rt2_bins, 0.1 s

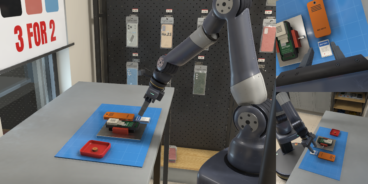R 507 66 55, 37 25 -90, 56 -83 0, 53. Camera -278 862 518, 68 -66 -32, -70 -72 0

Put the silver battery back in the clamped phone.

0 128 127 125 128 129 128 132
